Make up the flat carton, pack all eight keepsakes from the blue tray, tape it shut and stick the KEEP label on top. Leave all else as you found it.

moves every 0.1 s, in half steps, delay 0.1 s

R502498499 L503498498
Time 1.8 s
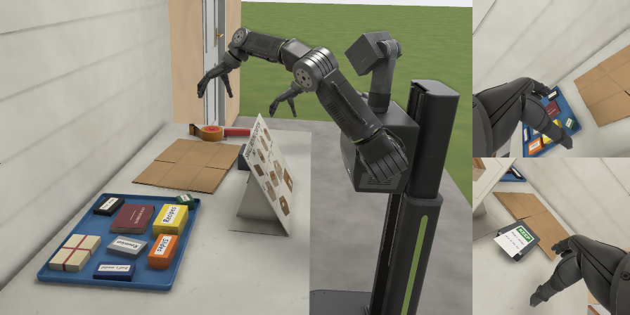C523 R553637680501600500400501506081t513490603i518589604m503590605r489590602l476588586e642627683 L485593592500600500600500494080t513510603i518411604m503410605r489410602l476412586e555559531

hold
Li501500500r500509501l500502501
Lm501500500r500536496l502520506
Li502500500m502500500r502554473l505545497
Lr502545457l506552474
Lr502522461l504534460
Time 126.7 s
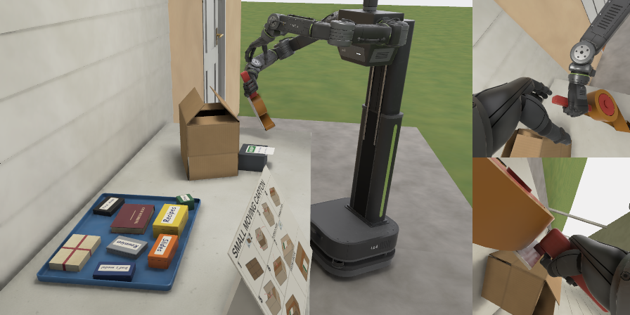C523 R506629737430548447561503421000t530550588i516527565m505525564r493522563l481525564e567590835 L526591732497600495580500440078t512506604i517416605m503416605r489415602l477418589e603552672

R399452600512548516500l500508473e485428538 L497500520503488500500
R402446600508546519500l500510473e485424533 L498500518503488500500
R408440601505544521500m500514483l501508474e488422531 L498500518501488502500
R413434602502542523500l500510474e495436531 L500502520500488500500
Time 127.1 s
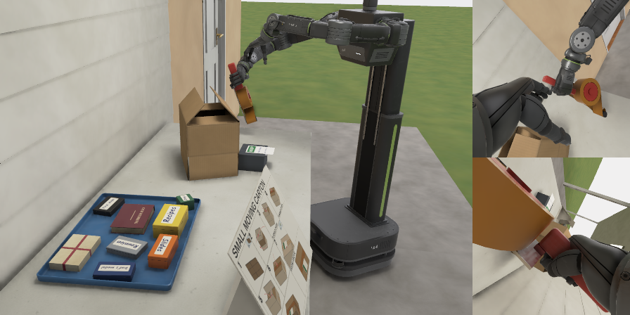C523 R488621755414541471537512408000t530550588i516527565m504525564r493522563l481525564e565578841 L525591735497600496584500446078t512506604i517416605m503415605r489415602l477418589e602551675

R422426603499538523500l501508473e508472531 L500502520500488500500
R427420604496536525500l500510473e519510530 L500502520500488500500
R433414605495534528500l500509474e528532529 L498502521501488502500
R437410604492532530500l500510474e525528524 L498502521501488502500
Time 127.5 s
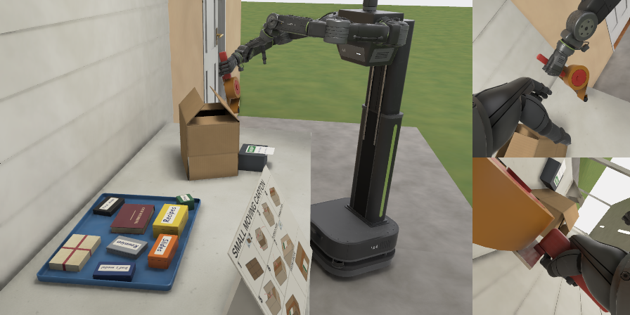C523 R475609772404527489515514402000t530550588i516527565m505525564r493522563l481525564e568577847 L524592739498600496588500452078t512506604i517416605m503415605r489415602l477418589e601550678

R446404606492528533500t499503499l500509473e525522524 L498502521503488500500
R452400604490524534500l500510473e522512524 L498502521502488499500
R462394604489520535500l500510474e519498526 L496502522502486499500
R470390603488514538500t499504498l500508473e517480530 L496502525500486500500
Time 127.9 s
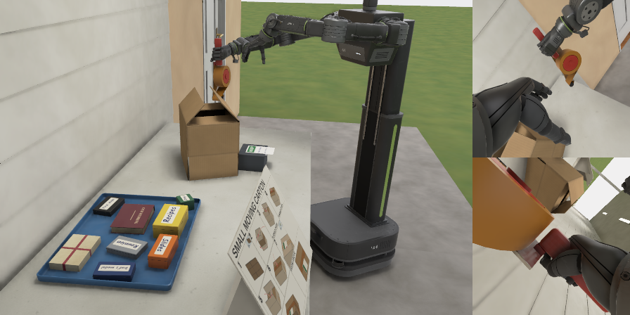C523 R465592790400508502499510400000t530550588i516527565m505525564r493522563l481525564e572579852 L523593743498600497591500459078t512506604i517416605m503415605r489415602l477418589e599550682

R482386602488506541500t498505498l500510473 L495502528501484502500
R495384600488496541500t498505497l500508474 L497502530501482502500
R515384600490484541500t498506497l500510474 L495502534503480500500
R537390602494472539500t498507496l501508473 L494504539503478500500
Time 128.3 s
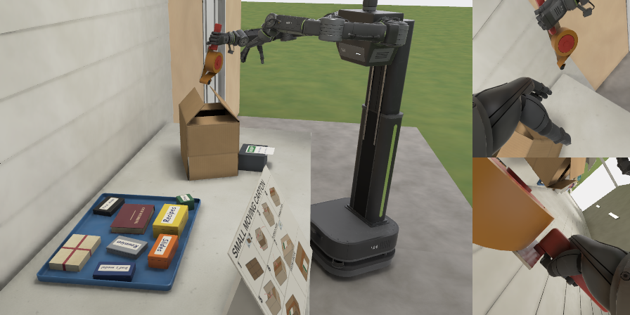C523 R462573807401484502498502400000t530551588i516527565m505525564r493522563l481525564e575570859 L521593748499600497595500468078t512506604i517416605m503415605r489415602l477418589e597550687

R561414602501458529500t498507496l500510473 L492506543503476500500
R583448598511446515500t498508495l500509474 L491506546503474500500
R599492593522442496500r499512476l500510474 L491506546503474500500
R607532590530442481500t498508495l500509473 L492506543503474500500
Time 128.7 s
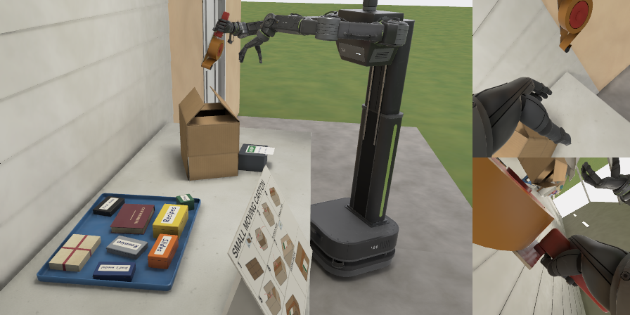C523 R474562823407472476523505403000t530552587i516527565m505525564r493522563l481525564e583561868 L519595756499600499598500482078t512506604i517416605m504415605r489415602l477418589e595550696

R605560587535450467500t498509494l500510473 L494504539503476500500
R598576582535460460500l500510474 L495504534503480500500
R582572569531470461500t498510494l500508473 L496502525501484502500
R559556551524480468500t497510493l500510473 L498502518500490500500
